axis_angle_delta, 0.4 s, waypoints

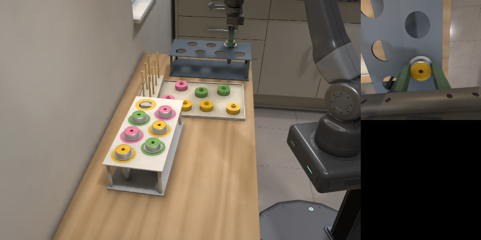R 275 -546 120, 0 0 -100, -29 -96 0, 41. Base. Camera 695 778 737, -12 -79 -60, -99 16 -1

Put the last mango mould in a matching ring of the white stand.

position: 0.8 0.8 9.9; rotation: -0.77 -0.63 -0.11 0.1; gripper: 3.1
